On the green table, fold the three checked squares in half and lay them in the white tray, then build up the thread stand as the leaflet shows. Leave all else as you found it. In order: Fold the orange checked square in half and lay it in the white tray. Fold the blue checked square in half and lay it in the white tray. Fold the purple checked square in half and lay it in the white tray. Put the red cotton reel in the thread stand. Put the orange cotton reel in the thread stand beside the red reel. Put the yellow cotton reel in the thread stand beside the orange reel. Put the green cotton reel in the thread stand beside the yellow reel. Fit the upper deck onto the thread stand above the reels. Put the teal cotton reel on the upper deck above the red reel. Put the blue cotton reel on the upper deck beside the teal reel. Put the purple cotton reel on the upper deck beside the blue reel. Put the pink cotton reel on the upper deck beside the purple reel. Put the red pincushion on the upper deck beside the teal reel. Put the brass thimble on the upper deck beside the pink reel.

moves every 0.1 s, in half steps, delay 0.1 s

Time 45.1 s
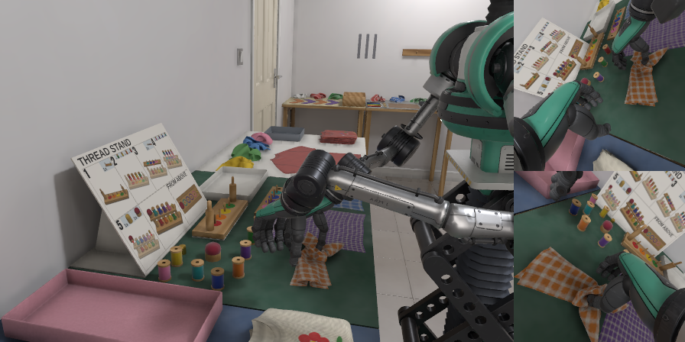C518 R530619469499600497401500514049t516514624i521579625m504578625r487578622l472580609e606573536 L514601425500600500544500410046t515484625i521423626m504423626r487422622l472420609e599561370

Rt500501500
Rt500501500
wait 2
R500486503 L500498500
R500472503 L500496500
R501454504e488490510 L500494497
R501444507 L502492499500498500500
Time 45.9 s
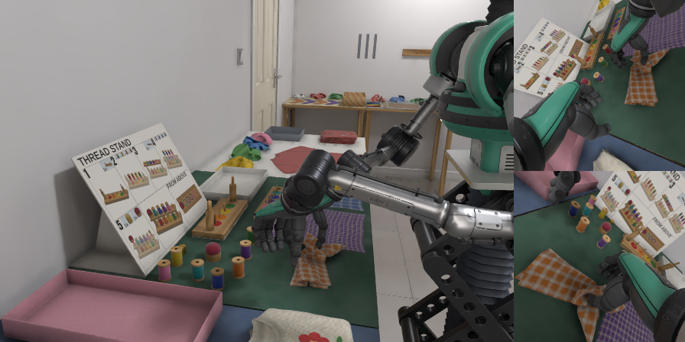C518 R530616469499600497401500514047t515516624i521578625m504578625r487578622l472580609e606573536 L514601425500600500544500410046t515484625i521423626m504423626r487422622l472420609e599561370

R501440517500498500500 L506494501500494500500
R504446527502496499500 L512496508500486500500
R509452549503494497500 L522500521500480500500
R514456568504492499500 L532500533500476500500
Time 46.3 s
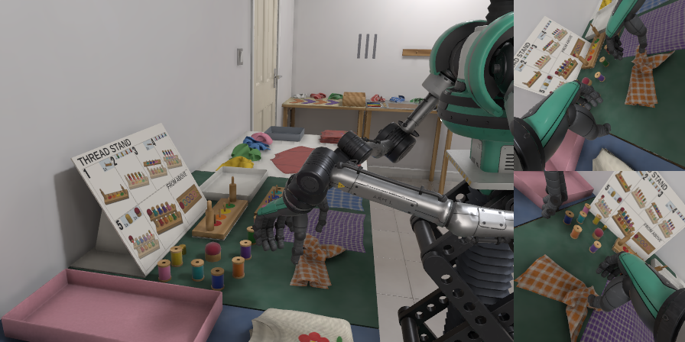C518 R530605472499600497401500513047t515516624i521578625m504578625r487578622l472580609e604571540 L515600425500600500548500412046t515484625i521423626m504423626r487422622l472420609e600561370

R518466586503492500500 L540498542500474500500
R519474590502494499500 L545498549500476500500
R519484587502494499500e532484577 L546500550500478500500
R519490583502494499500 L543502550500482500500
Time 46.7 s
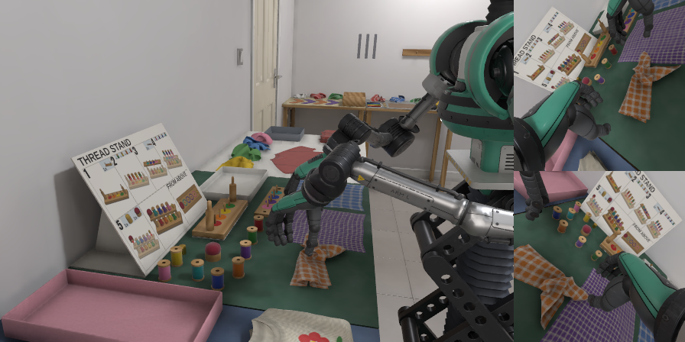C518 R533598488499600499400500508047t515516624i521578625m504578625r487578622l472580609e609570553 L523600433500600500562500422046t515484625i521423626m504423626r487422622l472420609e607564371

R519496580502494499500 L543504553500486500500
R519496580502494499500 L544506554500488500500e528524528
R519496580500494500500 L548508559500488500500e529528533
R519496580500494500500 L549510560500488500500
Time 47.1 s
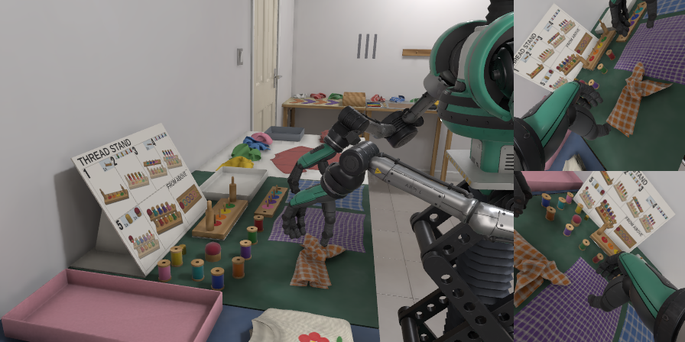C518 R537597504500600500400500504047t515516624i521578625m504578625r487578622l472580609e617566567 L531601443500600500570500429046t515484625i521423626m504423626r487422622l472420609e612568375

R518500576499494498500 L548512559502488499500
R513498567500494500500 L540510552502490499500
R510500551 L531508542500492500500
R508498535500498500500 L524506529500494500500
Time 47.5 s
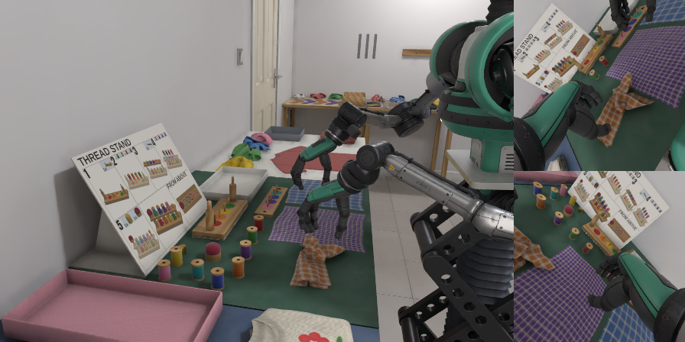C518 R541596519500600500400500499047t515516624i521578625m504578625r487578622l472580609e626560579 L541603455500600500576500435046t515484625i521423626m504423626r487422622l472420609e618573382

R505500519 L514502517
hold
L500500500
hold
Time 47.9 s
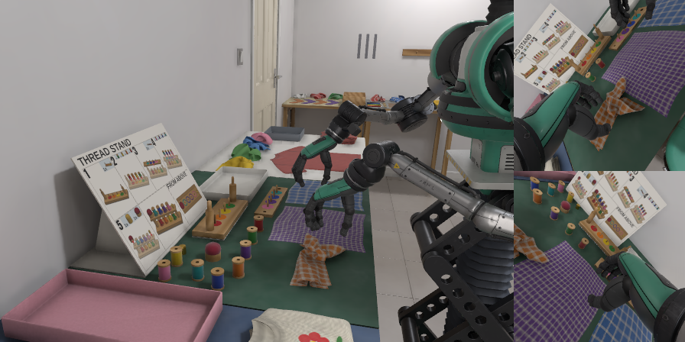C518 R542596524500600499400500498047t515516624i521578625m504578625r487578622l472580609e629557582 L544603459500600500578500437046t515484625i521423626m504423626r487422622l472420609e619574385

hold
L501500502500504500500
L503500503500508500500t500499500i500501500m500501500r500501500l500501500
L505500506500512500500
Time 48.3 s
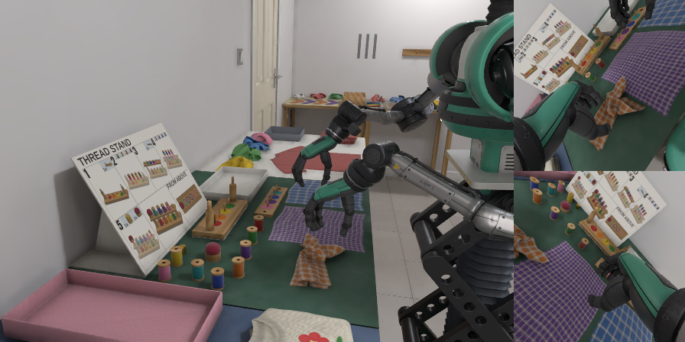C518 R542596524500600500400500498047t515516624i521578625m504578625r487578622l472580609e629558582 L544603459500600500577500436046t515484625i521423626m504423626r487422622l472420609e619574384

L506502508500516500500t500498500r500502500l500502500
L509504511500520500500i500501500m500501500
L510506512500524500500r500502500
L513506513500524500500t500494499i500504499m500502499l500502500
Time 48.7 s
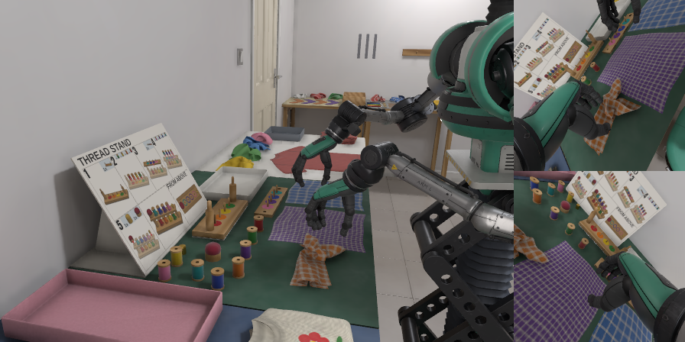C518 R542596524500600500400500498047t515516624i521578625m504578625r487578622l472580609e629558582 L545604461500600500570500429044t515482625i521424626m504424626r487424622l472421609e617573383

L512508511500524500500t500497500i500503500m500503500r500502500l500501500
L510510512500524500500t500495500i500503500m500502500l500502500
L509514511500524500500t501490498i500505499m500503499r500502500l500503500
L510516512500524500500t500499500i500501500m500501500
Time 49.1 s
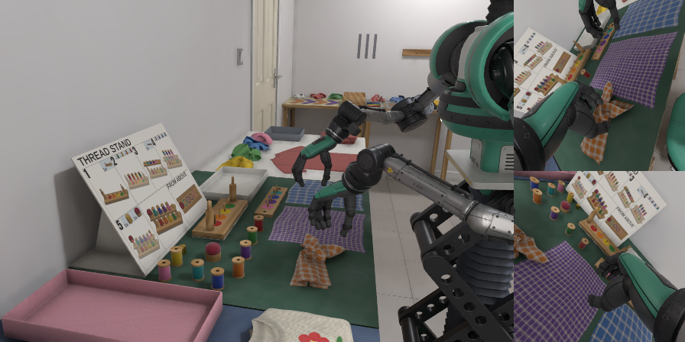C518 R542596524500600500400500498047t515516624i521578625m504578625r487578622l472580609e629558582 L547606463500600500557500418037t515478624i521427625m504426625r487426622l472423609e614572380

L509516511500524500500i500501500m500502500r500502500
L510518512500524500500t500501500m500500501l500502500
L509520511500524500500t500501500i500501500m500502500r500502500
L509524511500522500500t500498500m500501500
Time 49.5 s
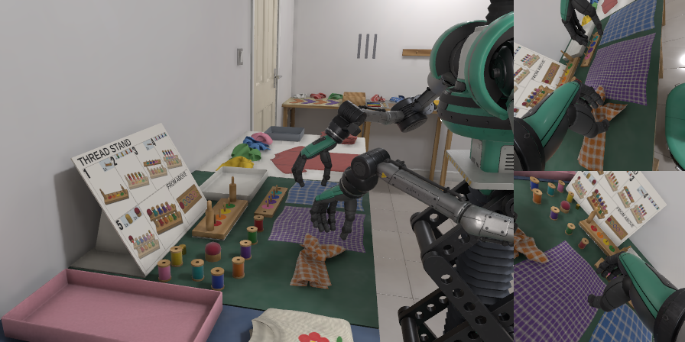C518 R542596524500600500400500498047t515516624i521578625m504578625r487578622l472580609e629558582 L549609466500600500542500409032t515476624i521429625m504428625r487428622l472426609e610571379

L510530510500518500500t500494499i500503499m500502499
L510538510t500499500i500501500m500501500
L508546509t500503500
L505544506i500499501
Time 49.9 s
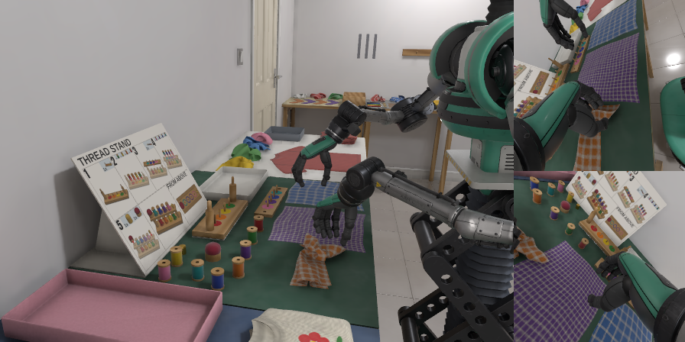C518 R542596524500600500400500498047t515516624i521578625m504578625r487578622l472580609e629558582 L551615468500600499531499405026t515472624i521431625m504430625r487429622l472427609e608571379

L504532505
L501516502
L503506500
hold
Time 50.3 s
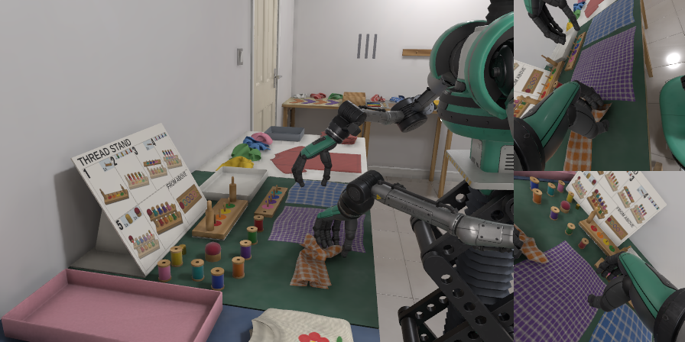C518 R542596524500600500400500498047t515516624i521578625m504578625r487578622l472580609e629558582 L552622469500600499531499405032t515476624i521430626m504430625r487429622l472427609e610572381

hold
hold
L497502500
L497506500
L497506500
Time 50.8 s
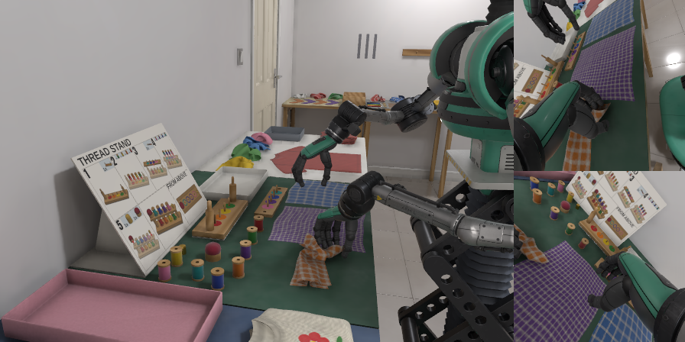C518 R542596524500600500400500498047t515516624i521578625m504578625r487578622l472580609e629558582 L552622469500600499531500405032t515477624i521430626m504430625r487429622l472427609e610572380

L499504498
L499504498
L500504500
L500504500
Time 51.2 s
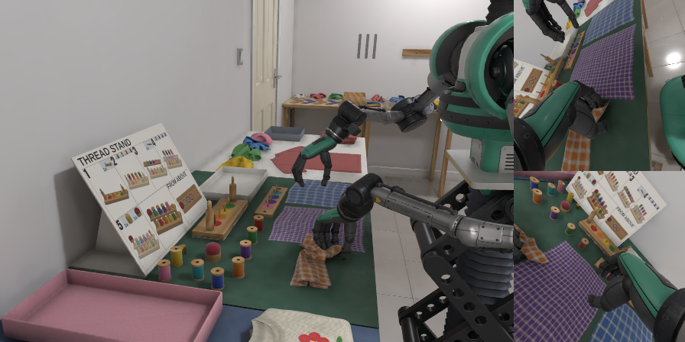C518 R542596524500600500400500498047t515516624i521578625m504578625r487578622l472580609e629558582 L551623468500600500531500405032t515477624i521430626m504430625r487429622l472427609e610572381

L500504500
Lt500496500i500506500m500505500r500505500l501505500
hold
Li500506500m500505500r500505500l500505500
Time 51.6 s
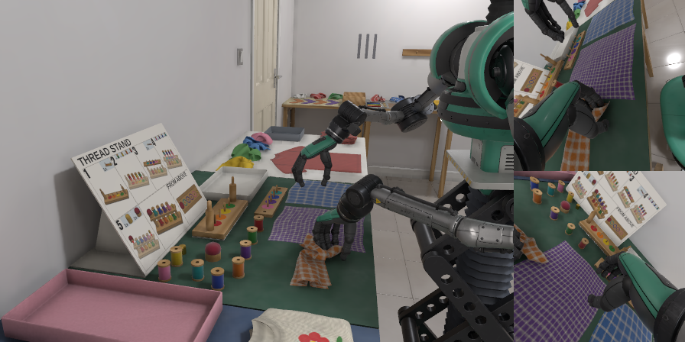C518 R542596524500600500400500498047t515516624i521578625m504578625r487578622l472580609e629558582 L551624469500600500531500405028t515475624i521432626m504432625r487432622l472430610e610572381

Lt500497500i500508499m500505500r500506500l500505500
Lt500497500i500508499m500505500r500505500l500505500
Li500508499m500505500r500506500l500506500
Lt500497500i500507499m500505500r500506500l500506500
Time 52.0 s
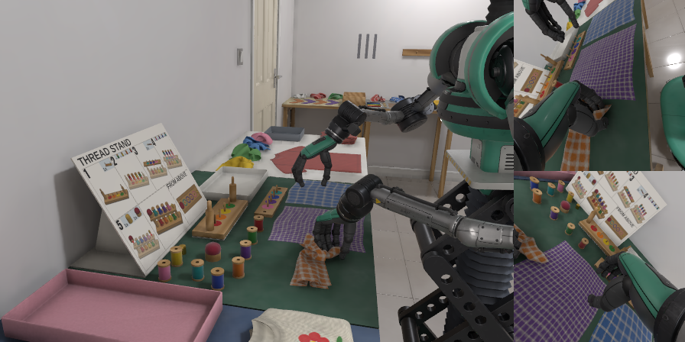C518 R542596524500600500400500498047t515516624i521578625m504578625r487578622l472580609e629558582 L551624469500600500531500405018t515471624i521437626m504439625r487439622l472436610e610572381

Lt500497500i500507499m500505500r500506500l500506500
Lt500497501i500507500m500505500r500506500l500506500
Lt500496501i500506500m500505500r500506500l500506500
Lt500495500i500508499m500505500r500506500l500506500
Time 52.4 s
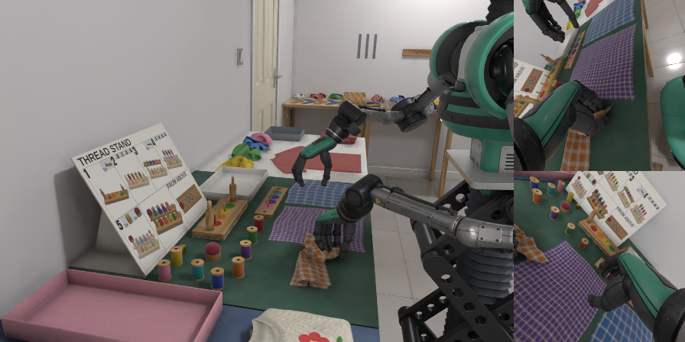C518 R542596524500600500400500498047t515516624i521578625m504578625r487578622l472580609e629558582 L551624469500600500531500405010t515468625i521441627m504445625r487446622l472444610e610572381

Lt500493500i500504499m500505500r500506500l500506500
Lt500493500m500505500
Lt500494500m500505500l501503499
Lt500493500
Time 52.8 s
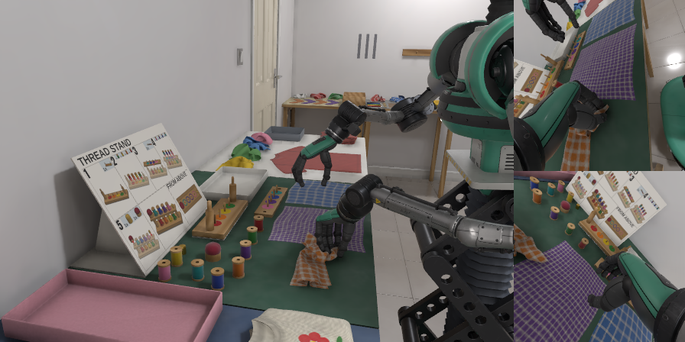C518 R542596524500600500400500498047t515516624i521578625m504578625r487578622l472580609e629558582 L551624469500600500531500405000t516461625i521444626m504451626r487452622l472450610e610572381

Lt499493499
Li500502499m500502499
Lt500491496i499506498m500504498
Lt501485494i499510497m500506497
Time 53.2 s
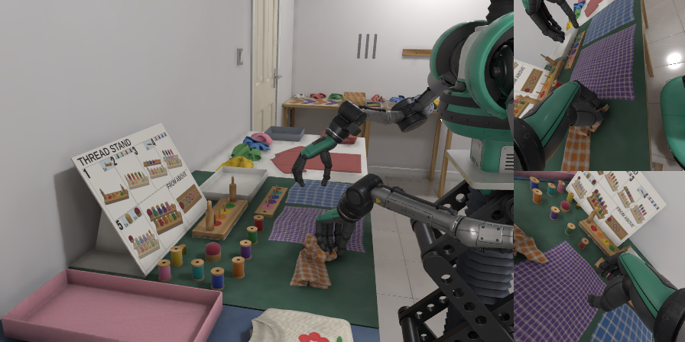C518 R542596524500600500400500498047t515516624i521578625m504578625r487578622l472580609e629558582 L552624469500600500531500405000t516458626i521445626m504451626r487453622l473451609e610572381

L500504497t501481492i499512496m501508496
L500502497500500500500
hold
L500504497
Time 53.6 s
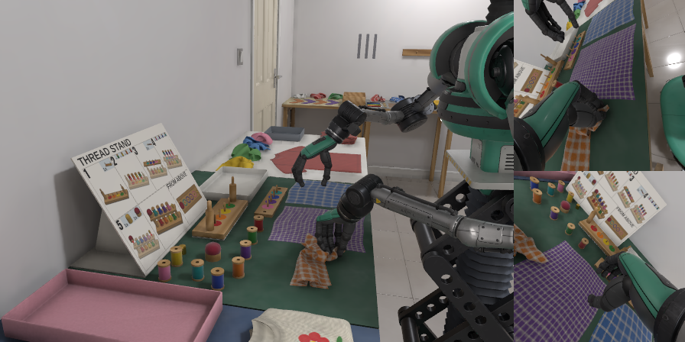C518 R542596524500600500400500498047t515516624i521578625m504578625r487578622l472580609e629558582 L552624469499600500531500405000t516457625i521447626m504452626r487453622l473451609e610572381

hold
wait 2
R500500497 L500496497
L500488497
R501498494 L499474496
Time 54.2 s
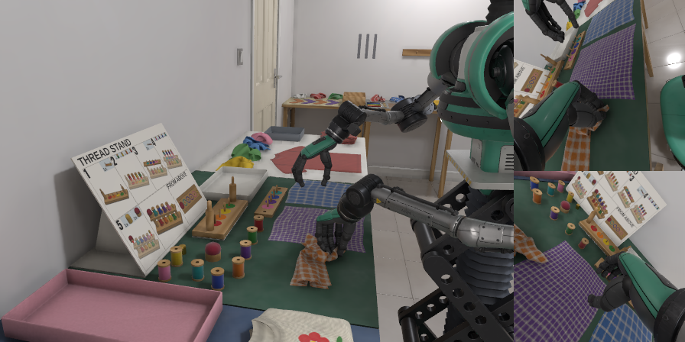C518 R542596524500600500400500498047t515516624i521578625m504578625r487578622l472580609e629558582 L551623468500600500531500405000t516457625i521447626m504452626r487453622l473451609e610572380

R501498492 L499466493
R500498487 L498462488
R499500483 L499466483
R498500476 L495474475
